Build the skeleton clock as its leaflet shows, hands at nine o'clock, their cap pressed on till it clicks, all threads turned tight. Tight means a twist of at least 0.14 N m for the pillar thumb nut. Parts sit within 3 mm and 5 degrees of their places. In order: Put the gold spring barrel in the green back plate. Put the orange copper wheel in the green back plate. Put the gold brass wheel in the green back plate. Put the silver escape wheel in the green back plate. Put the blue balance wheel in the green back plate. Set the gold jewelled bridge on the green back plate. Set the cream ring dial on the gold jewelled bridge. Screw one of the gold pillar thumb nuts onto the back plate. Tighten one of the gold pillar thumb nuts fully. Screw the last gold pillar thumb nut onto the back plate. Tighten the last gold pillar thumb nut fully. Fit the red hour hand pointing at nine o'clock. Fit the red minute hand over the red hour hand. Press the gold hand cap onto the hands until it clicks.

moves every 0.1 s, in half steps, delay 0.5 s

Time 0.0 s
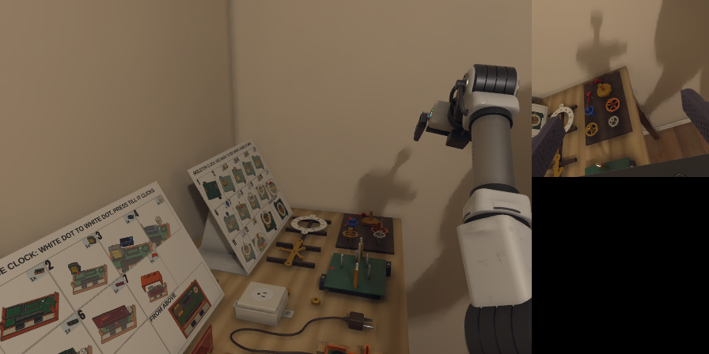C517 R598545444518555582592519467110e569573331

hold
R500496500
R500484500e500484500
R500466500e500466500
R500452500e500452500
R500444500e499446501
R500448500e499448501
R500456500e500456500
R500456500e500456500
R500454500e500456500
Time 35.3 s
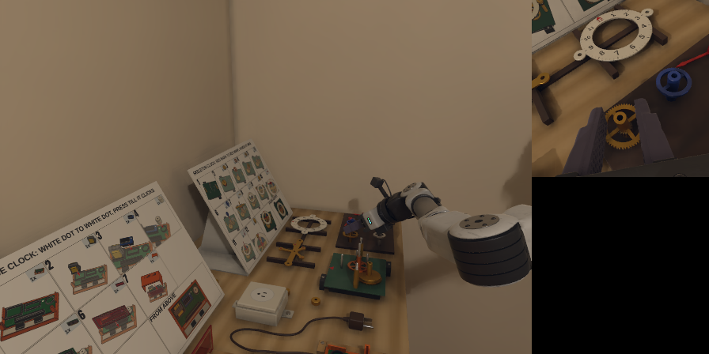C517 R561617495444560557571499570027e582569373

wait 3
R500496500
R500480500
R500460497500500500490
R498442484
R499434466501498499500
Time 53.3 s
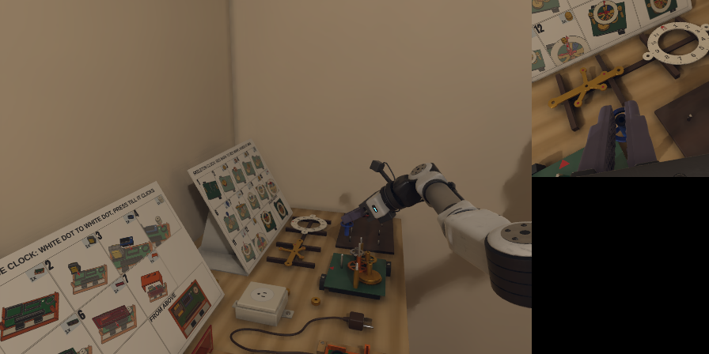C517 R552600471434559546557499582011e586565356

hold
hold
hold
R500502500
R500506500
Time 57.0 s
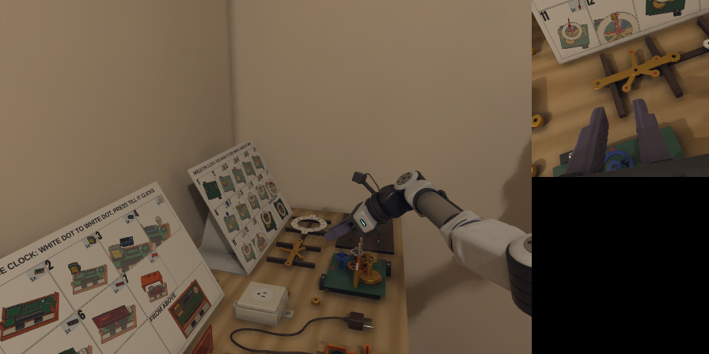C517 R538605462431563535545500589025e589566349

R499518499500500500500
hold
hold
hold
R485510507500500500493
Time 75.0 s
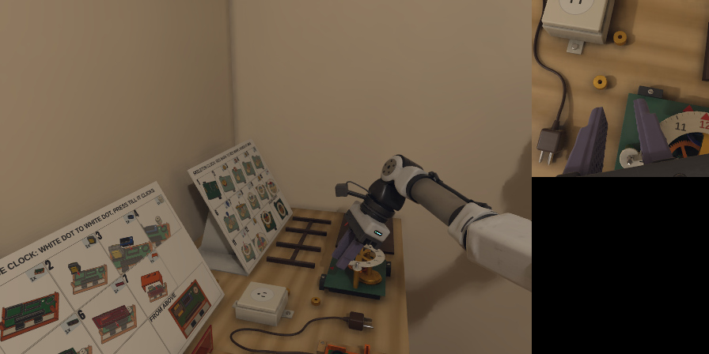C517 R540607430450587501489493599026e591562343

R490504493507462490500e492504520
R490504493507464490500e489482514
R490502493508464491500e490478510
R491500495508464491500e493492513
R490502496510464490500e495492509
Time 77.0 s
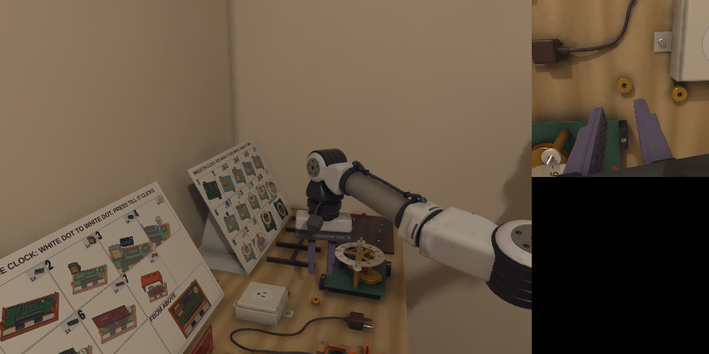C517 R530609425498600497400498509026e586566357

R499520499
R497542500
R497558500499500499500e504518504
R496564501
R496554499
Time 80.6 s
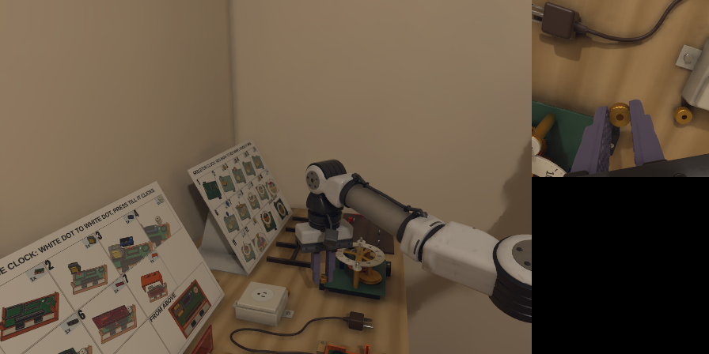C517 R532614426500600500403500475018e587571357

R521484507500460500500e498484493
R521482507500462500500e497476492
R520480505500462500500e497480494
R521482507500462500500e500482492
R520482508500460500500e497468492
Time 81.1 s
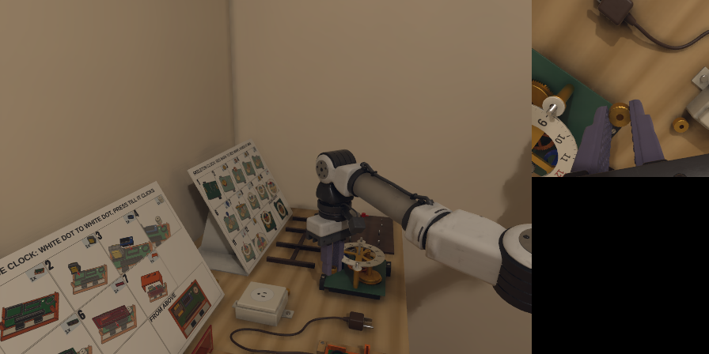C517 R537610428501600500418501442018e587565354

R520482505500460500500e497474494
R520482505500462500500e500488494
R521484507501462499500e501496496
R520486508501460499500e500484494
R520492505500460500500e500474492
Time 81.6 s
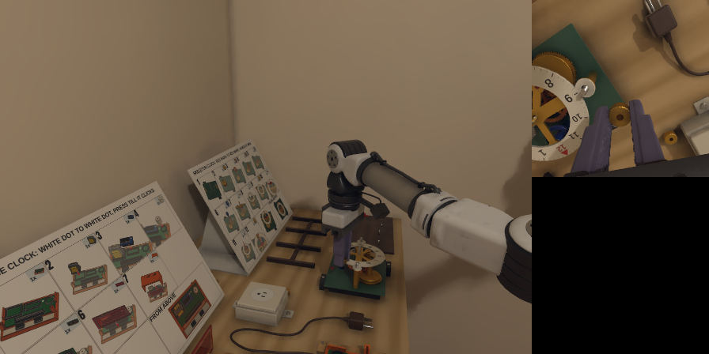C517 R543605429500600500444500417018e586561352

R520504505500464500500e500482494
R514520505500474500500
R509532503500486500500
R503524500500494500500
hold
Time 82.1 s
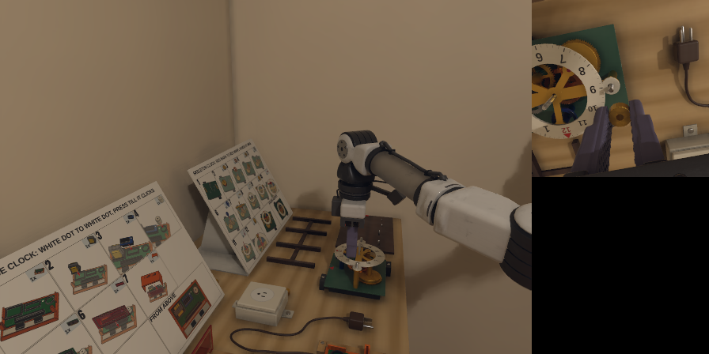C517 R548601431501600500476500403018e586556350

R500500500
hold
hold
R500502500
R500506500
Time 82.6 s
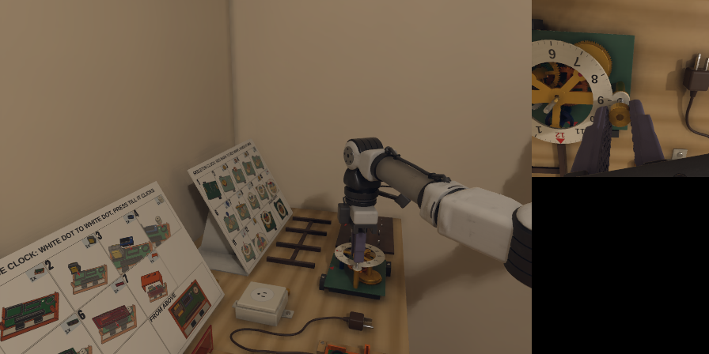C517 R551605432501600500497500400018e586556349

R500512500501500499500
R500514500
R500510500
hold
hold
R500506500
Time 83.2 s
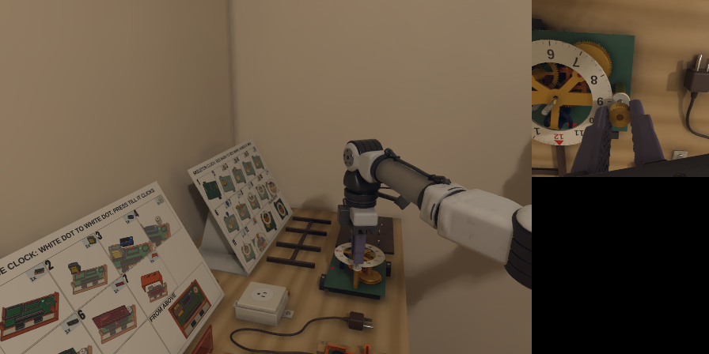C517 R551606432501600500497500400018e586556349

R500512500500506500500
R500510500500542500500
R500504500500580500500e499490499
R500502500500600500500
R500502500500604500500e500484494
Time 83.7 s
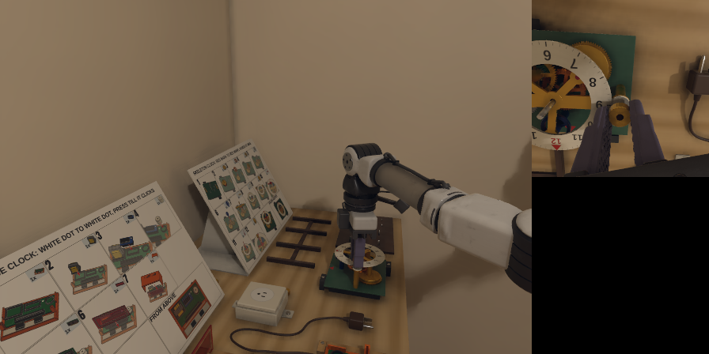C517 R551608432501600500497500400018e587558349

R500500500500606500500
R500500500500604500500
R500500500500604500500e499488499
R499500499500604500500
R499500499500606500500
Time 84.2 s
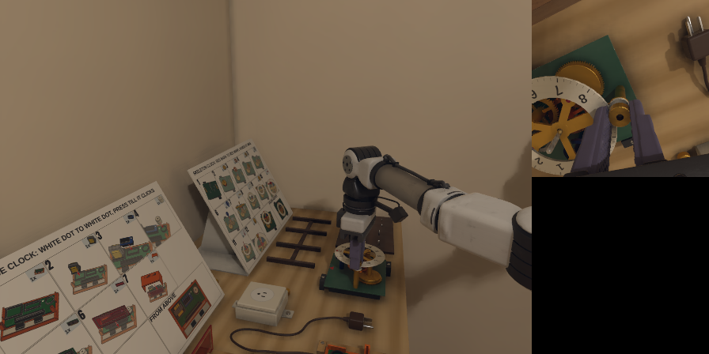C517 R551609432501600500443501418018e587557349

R499500499500604500500e500490497
R499500499500604500500
R499500499500604500500e500488497
R497500497500604500500
R496500499500604500500
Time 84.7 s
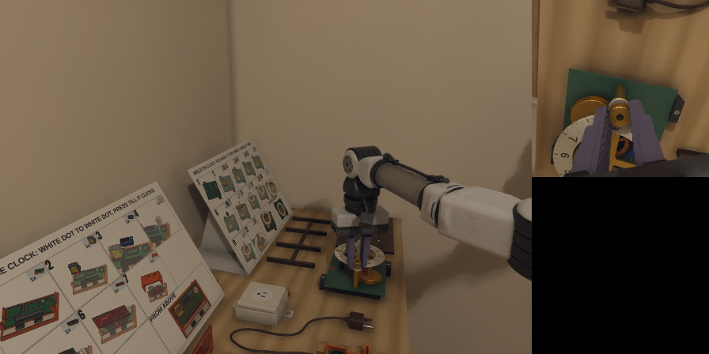C517 R551610432501600500400501507018e586553349

R496500499500604500500e500488497
R496500499501604501500
R496500499501604501500
R494500500501604501500e499490501
R496500501501606501500
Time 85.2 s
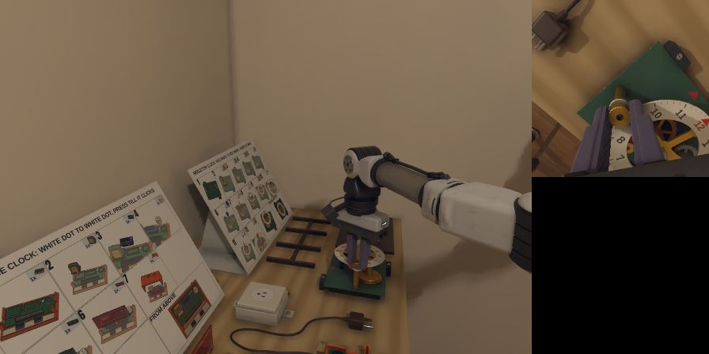C517 R552610432501600500440501580018e586551349

R496498501501606501500
R496498501501604501500
R496498501501596501500e500496500
R496498501501562501500
R497498503501524501500
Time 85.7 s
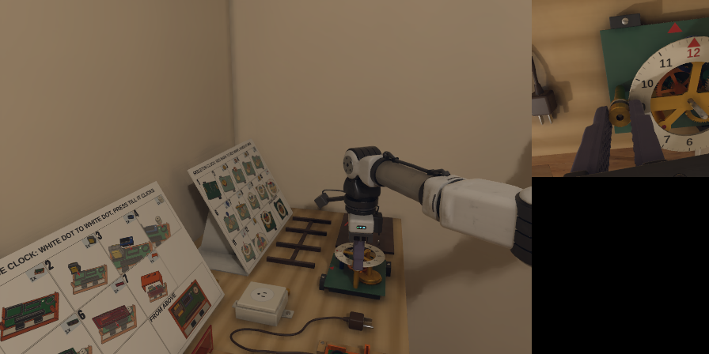C517 R552610431502600500529499596018e586549348

R497498503501504501500
hold
R497498503501500501510
R497498503501498501508
hold
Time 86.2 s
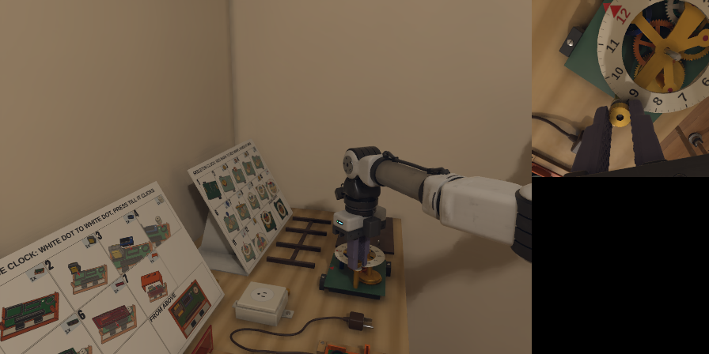C517 R552610431501600500586499550018e586548348

hold
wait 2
R500500500500492500500
R500500500500454500500e500500500
R500500500500414500500
R503498500500392500500e500502500
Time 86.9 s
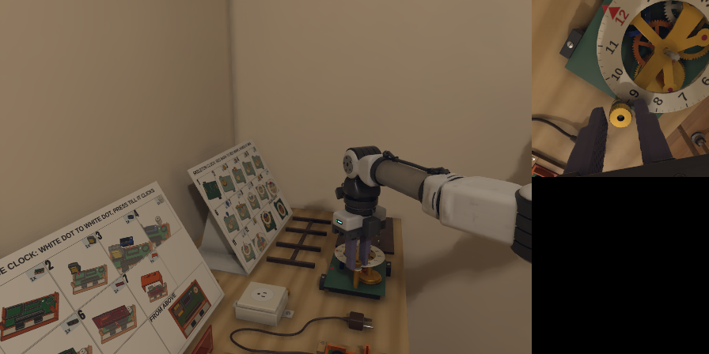C517 R551609431501600500587499550026e586548349

R503498500500386500500
R500498500500386500500e500502500
R500498500500386500500
R501498499500386500500e500502500
R503498500500386500500
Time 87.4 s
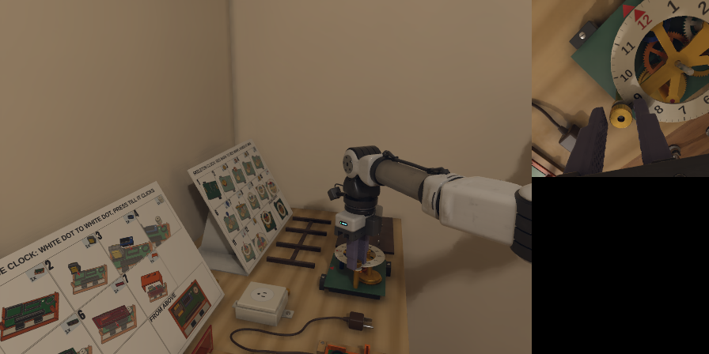C517 R551609432501600500567499574026e586549349

R500498500500386500500
R500500500500386500500e501506499
R500500500500386500500
R500500500500386500500e501506499
R500500500500386500500
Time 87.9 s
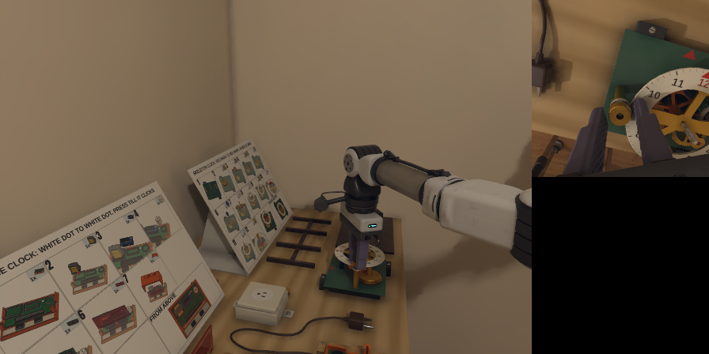C517 R552609432501600500471500596026e586550348

R500500500500386500500e500508503
R500500500500386500500
R500500500500386500500e500510503
R500500500500386500500
R499500501500388500500e500510503
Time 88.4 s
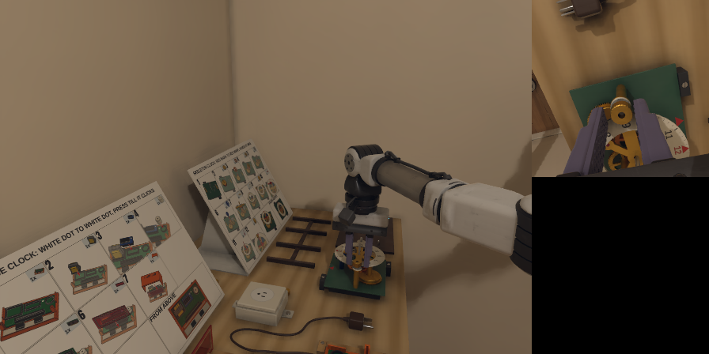C517 R552609432501600501403501525026e586552348

R499500501501388499500e500508503
R500500500501386499500
R501500499500386500500e501512501
R501502499499386499500
R500500500500386500500e500508503
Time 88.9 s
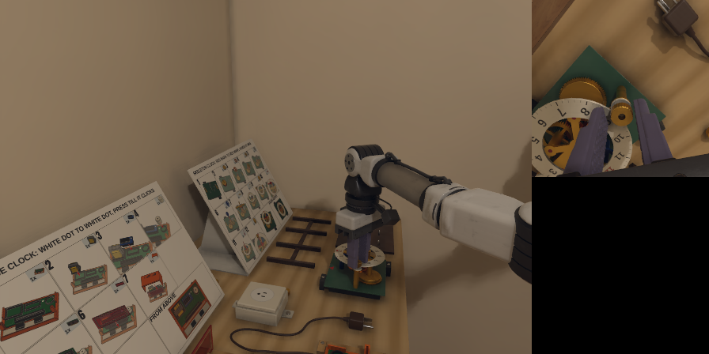C517 R552609431500600500429500429026e587555349

R499500501500386500500
R500500500500386500500
R500500500500386500500e503518503
R500500500500386500500
R500500500500394500500e501512504
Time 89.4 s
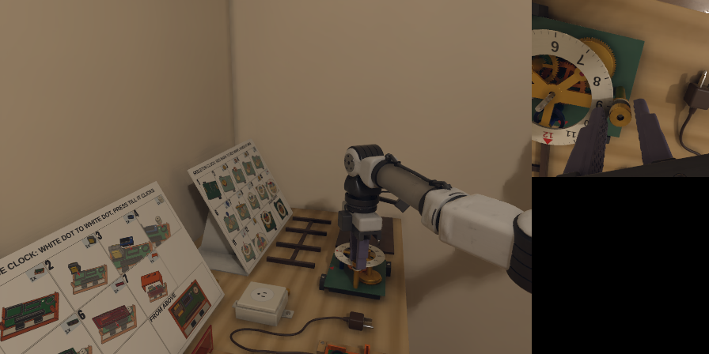C517 R552609431501600500523500403026e587558349

R501502501500432500500
R500500500500474500500
hold
hold
R500500500500500500486
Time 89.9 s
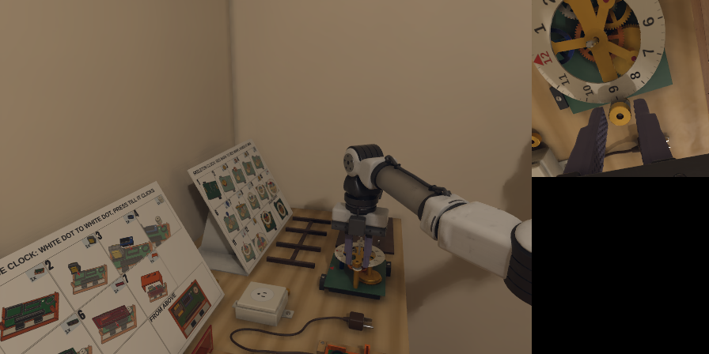C517 R551608431501600500595499470026e588562350

hold
hold
hold
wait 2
R503500500500508500500
R503500500500546500500
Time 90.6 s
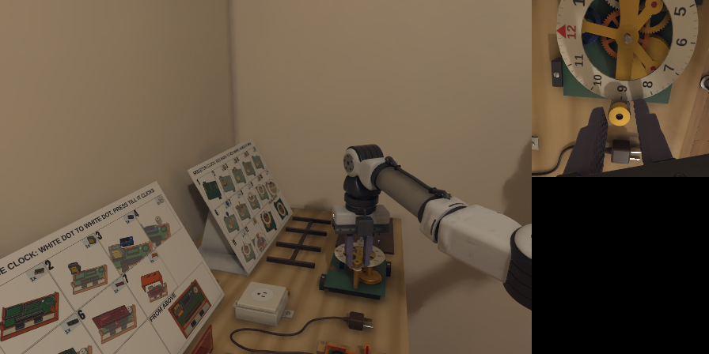C517 R552609432501600500600499500026e588563350

R503502500500588500490e499486496
R503502500500610500500
R503502500499614499500e496480499
R503502500499614499500
R503502500499614499500e497482497
